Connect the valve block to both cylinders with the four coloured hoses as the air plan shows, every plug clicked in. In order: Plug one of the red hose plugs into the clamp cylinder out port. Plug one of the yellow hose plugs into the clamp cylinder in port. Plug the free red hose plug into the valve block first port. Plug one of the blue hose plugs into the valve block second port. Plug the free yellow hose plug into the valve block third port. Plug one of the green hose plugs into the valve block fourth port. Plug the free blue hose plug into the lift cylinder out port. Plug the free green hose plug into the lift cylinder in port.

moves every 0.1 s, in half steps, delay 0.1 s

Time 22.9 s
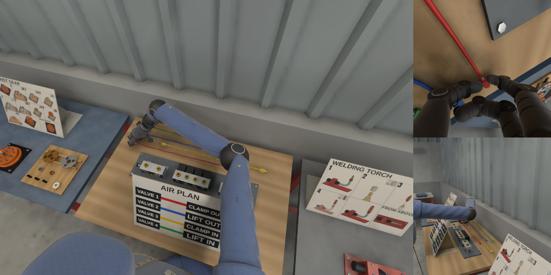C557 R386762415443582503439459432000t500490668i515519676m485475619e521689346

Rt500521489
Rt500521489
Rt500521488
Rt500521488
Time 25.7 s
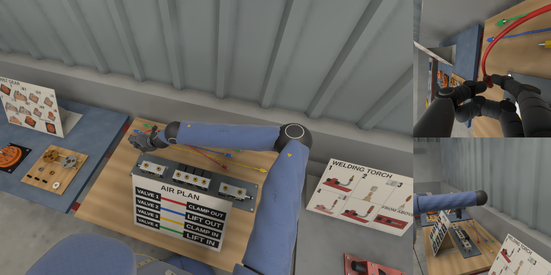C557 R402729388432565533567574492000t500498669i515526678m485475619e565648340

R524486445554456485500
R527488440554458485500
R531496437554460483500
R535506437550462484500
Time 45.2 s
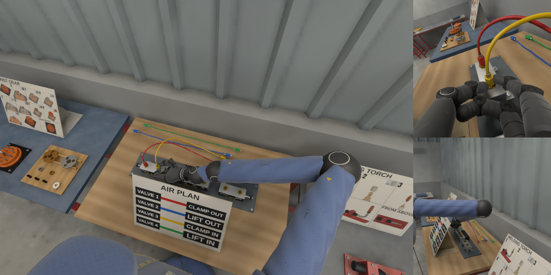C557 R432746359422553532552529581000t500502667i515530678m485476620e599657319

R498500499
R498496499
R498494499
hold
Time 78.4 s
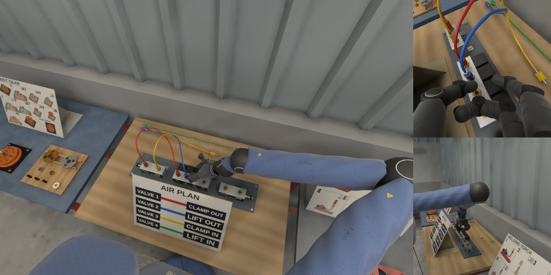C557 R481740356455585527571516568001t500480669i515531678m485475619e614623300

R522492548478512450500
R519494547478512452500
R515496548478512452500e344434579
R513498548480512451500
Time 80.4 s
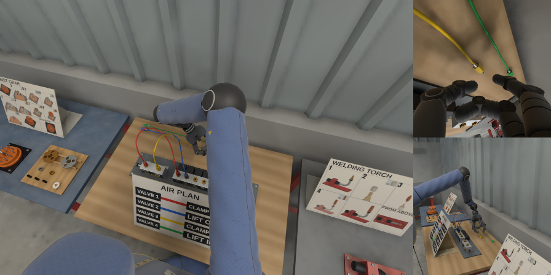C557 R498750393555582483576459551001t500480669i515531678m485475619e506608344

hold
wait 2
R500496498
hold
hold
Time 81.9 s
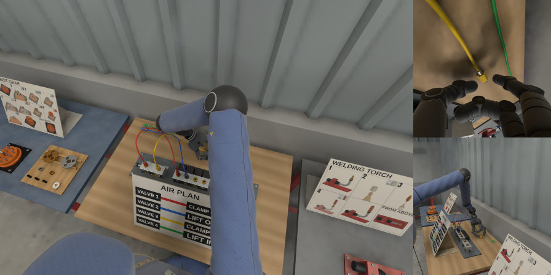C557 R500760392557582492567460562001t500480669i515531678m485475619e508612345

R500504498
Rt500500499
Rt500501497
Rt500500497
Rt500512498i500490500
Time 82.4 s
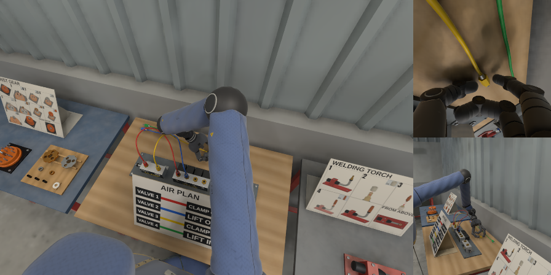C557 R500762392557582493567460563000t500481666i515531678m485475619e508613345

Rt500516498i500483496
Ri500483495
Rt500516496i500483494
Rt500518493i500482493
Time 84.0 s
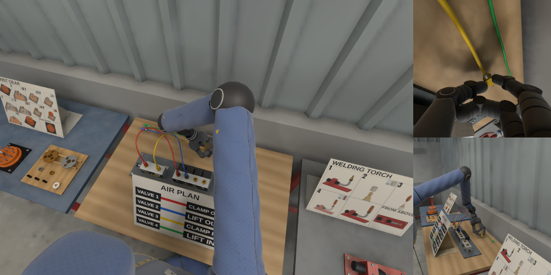C557 R499755391552585495569462562000t500500669i515529678m485476619e512607343

R485434460513502540500e642426450
R484446459514502542500
R484454459514500542500
R482462457512500542500
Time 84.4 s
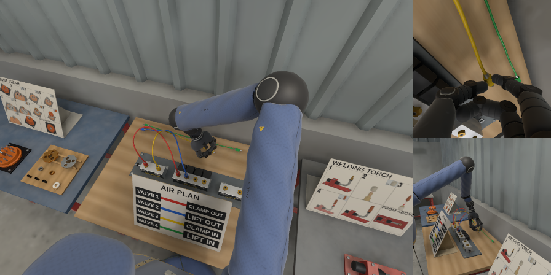C557 R496744383527596504577475559000t500500669i515529678m485476620e537590333

R482464457512500544500
R484468457514500544500
R486472456514500544500
R486476456514500544500
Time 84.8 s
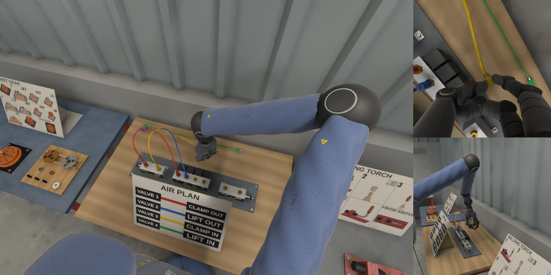C557 R492737374498599514582494557000t500500669i515528678m485476620e568588320

R486478458514500544500
R486480456515500546500e646568413
R485482454515498546500e641580408
R485482452515498546500e632596406
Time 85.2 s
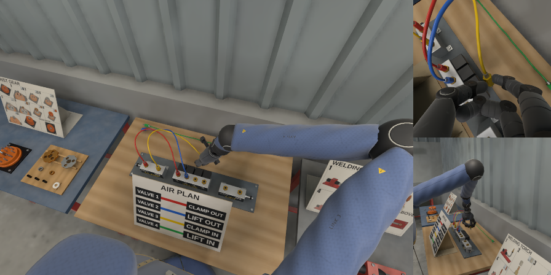C557 R489732365468591525581513558000t500500669i515529678m485476620e598597304

R481486447515500548500e629610400
R479488443516500550500e621622394
R475496438516498550500e607636395
R470510431518498549500e590646401
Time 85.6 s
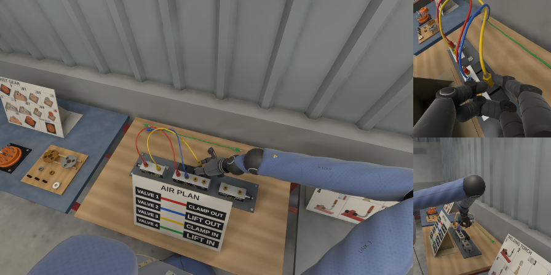C557 R484729354440573533573532561000t500500669i515529678m485476620e623617285

R472522441513500540500e564628423
R481532463508502525500e538602452
R491530488
R495520495
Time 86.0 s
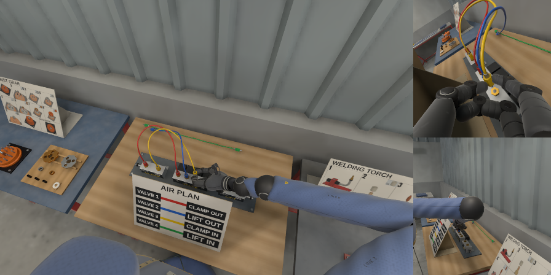C557 R480733345426555538564543563000t500500669i515529678m485476620e635640272

R497510497500498502500
hold
R498500499500500502500
hold
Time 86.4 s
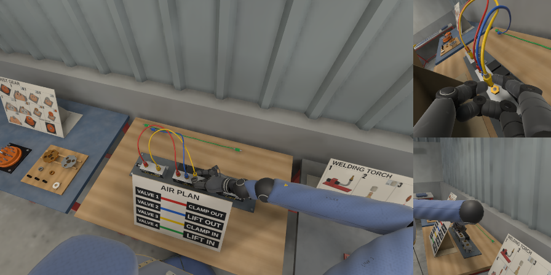C557 R480735344425554538563543564000t500500669i515529678m485476620e636644271

hold
hold
hold
hold
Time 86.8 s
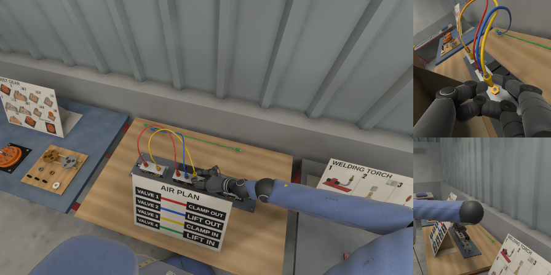C557 R480735345425554538563544564000t500500669i515529678m485476620e636645271

hold
hold
hold
hold
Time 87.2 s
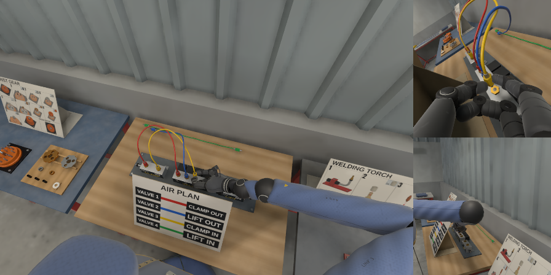C557 R480735344425554538563544564000t500500669i515529678m485476620e636645271

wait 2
R496506499505500495500
R494514499508500490500
R491518498507500488500
R493518497507500488500
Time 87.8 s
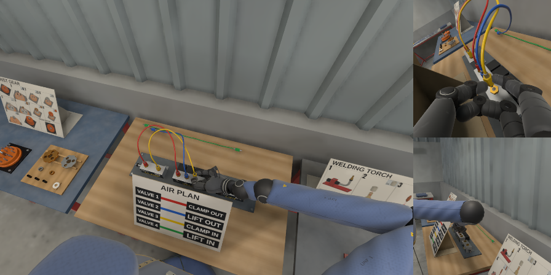C557 R479737345427555540565540565000t500500669i515529678m485476620e635645273

R496516499
R498514499
R498512499
R498510499
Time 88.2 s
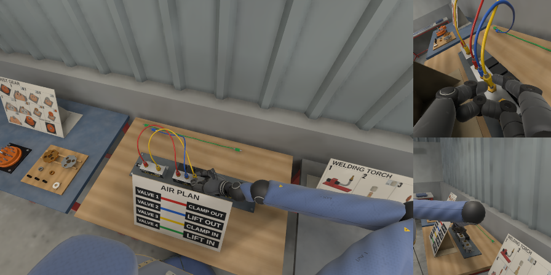C557 R479741345429557541567534566000t500500669i515529678m485476620e634647275

R496508499
R498508499
R500506498e503500495
R501504498
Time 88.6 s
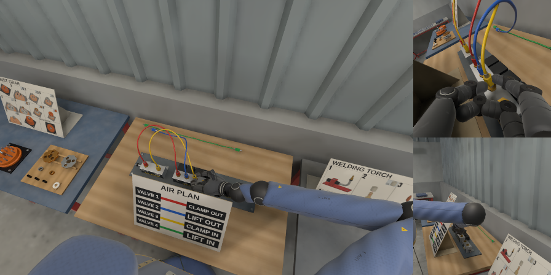C557 R479743345429557542567534566000t500500669i515528678m485476620e634649275

hold
hold
hold
R500508498
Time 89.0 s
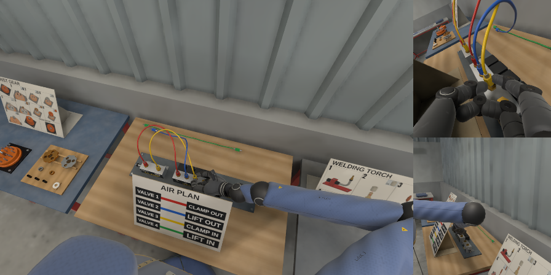C557 R479743344429557542567534566000t500500669i515528678m485476620e634648275

R500514498
R500516500
R500516500
R500516498
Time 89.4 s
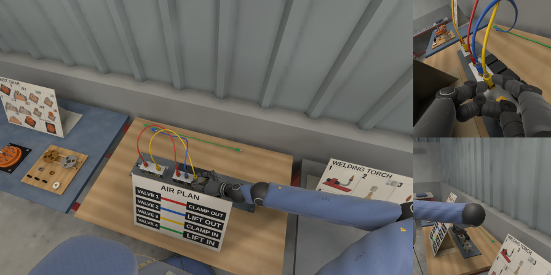C557 R479745345429557542567534567000t500500669i515528678m485476620e634649275

R498518499
R498518499
R498516499
hold
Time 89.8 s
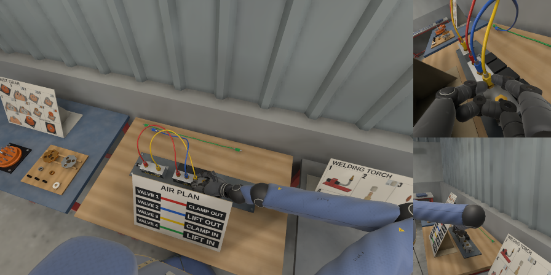C557 R480746345429557542567534567000t500499669i515527677m485476620e634651275

hold
R496504499
R495500497
R495496497
R498494499
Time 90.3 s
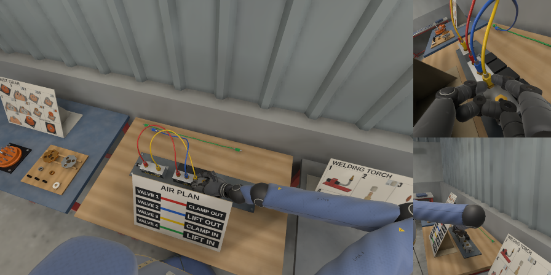C557 R480746345429557542567534566000t500499670i515527677m485476620e634651275

hold
hold
Rt500491505i500504500
Rt500482506i500508500
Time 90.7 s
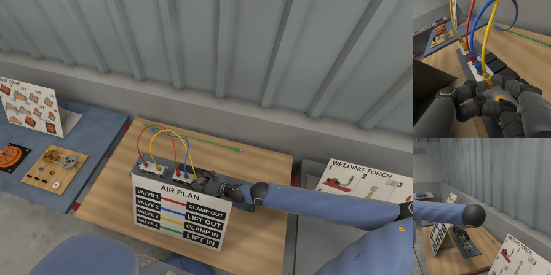C557 R480746345430557542567534566000t500499670i515527677m485476620e634650276

Rt500489500i500512500
R495498497t500489500
Rt500489500i500500501
Rt500489499i500495501
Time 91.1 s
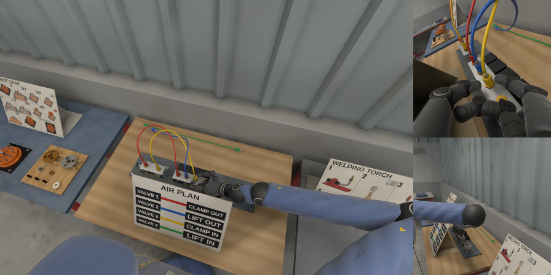C557 R479745345429557542567534566000t500487672i515537677m485475619e634650276

Rt500494499i500493501
Rt500499498
Rt500503497
hold
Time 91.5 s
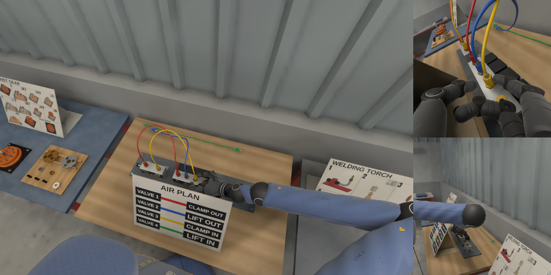C557 R479745345429557542567534566003t500477671i515531678m485475619e634650276

hold
R518486498499500496500
R541472501496500491500
R559470517491502478500e512448471
R571474539484504465500e492436502
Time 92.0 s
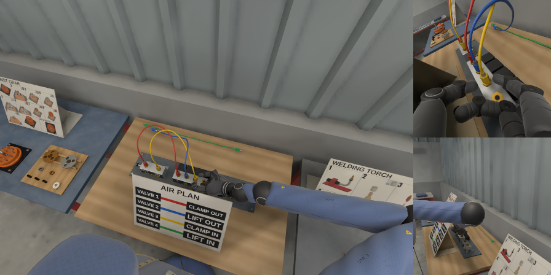C557 R484743345431560541568533566000t500480669i515531678m485475619e635646272

R571480557479504456500e465400545
R565484567478504448500e428372589
R555488567477504446500e406368606
R547490563477506446500
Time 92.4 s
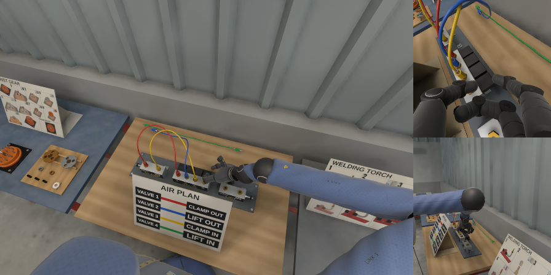C557 R499740355452581534577520561000t500480668i515531678m485475619e629628280

R544492557478506448500
R541494554478504448500
R539496554478504450500
R536498555480506451500e355438600
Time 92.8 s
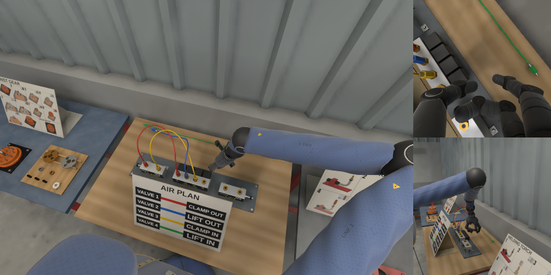C557 R511740367485597520582501557000t500480668i515531678m485475619e606606301

R536498555480506451500
R536498557480504451500
R538502559480504451500
R543506562480504451500
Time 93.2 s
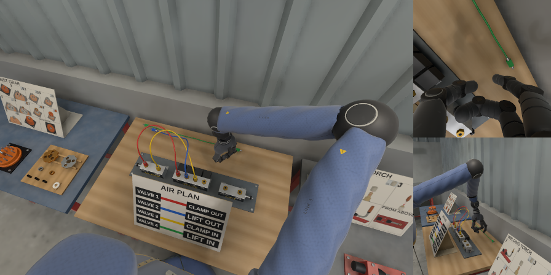C557 R520740379518598506582482555000t500480668i515531678m485475619e578596319

R544512564481504453500
R546520567483502455500
R546530563485502460500e364562567
R530534542492502475500e397546544
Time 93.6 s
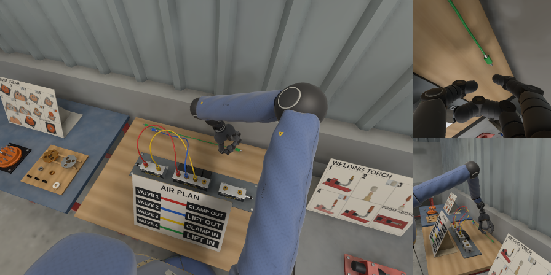C557 R531743392547588492575465557000t500480668i515531678m485475619e548601335

R515532521e436522523
R505520505e468512512
R500510500
R498504500
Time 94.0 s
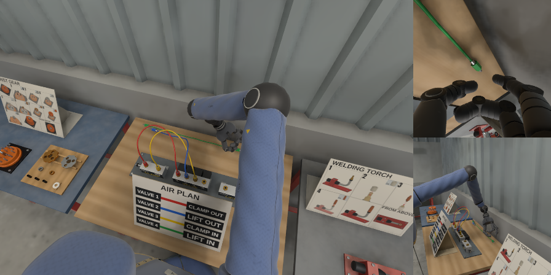C557 R536749398556582488571460557000t500480668i515531678m485475619e533606341

hold
hold
hold
hold
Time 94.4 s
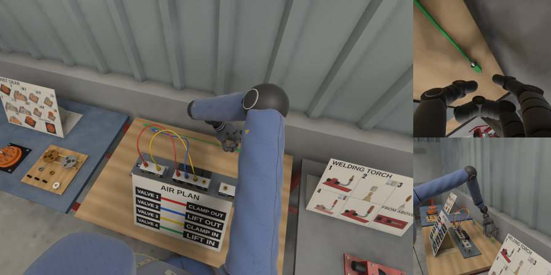C557 R536750399556582488571459557000t500480668i515531678m485475619e533606341

hold
hold
R500496498
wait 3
R497510497500494500500
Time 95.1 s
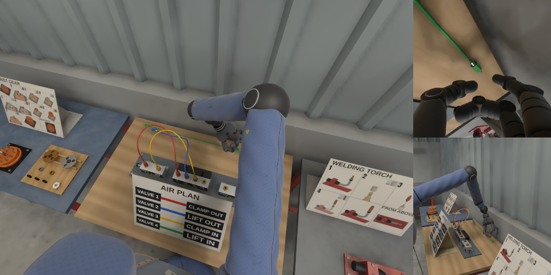C557 R536750399556582488571459557000t500480668i515531678m485475619e533606341

R495522497500488500500
R497530497500484500500
R497530497500482502500
R497534495500488502500
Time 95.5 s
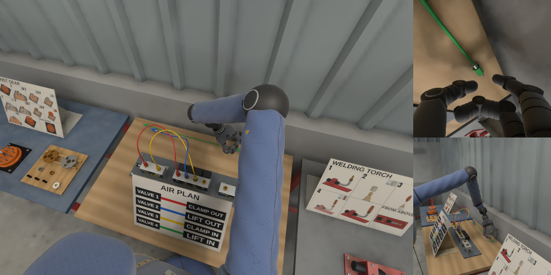C557 R536754399557582492567459562000t500480668i515531678m485475619e533608342

R495532497500494500500
R496524499
R498512500
hold
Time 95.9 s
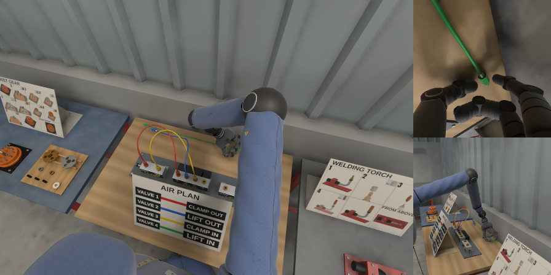C557 R535761398557582496563460567000t500480668i515530678m485475619e533612343

Rt500500499
Rt500501497
Rt500499497
R498498499t500512498i500490500
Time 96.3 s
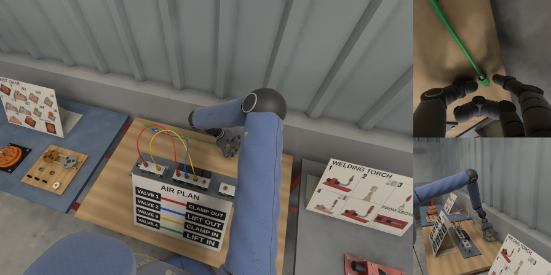C557 R536762398557582496563460566000t500481666i515531678m485475619e534612343

Rt500516498i500482495
Ri500482495
Rt500516496i500482493
Rt500518493i500482493
